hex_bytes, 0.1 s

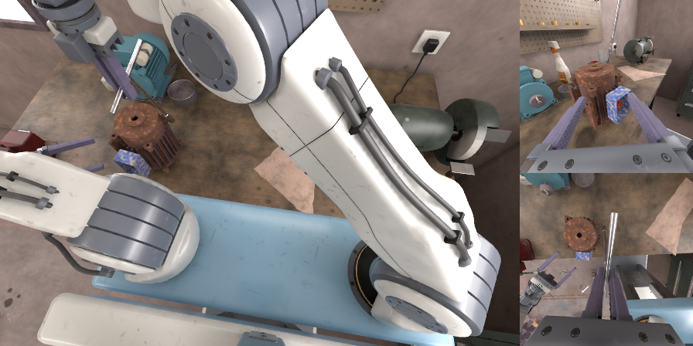R -253 355 344, 0 100 0, 96 0 -29, 8. L -432 557 331, 84 23 50, 51 0 -86, 80. Camera 726, -1 90 44, 100 1 0

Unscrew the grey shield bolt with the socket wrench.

8098057ED7FD7ED82CF2D7FB8098088187F77EF000
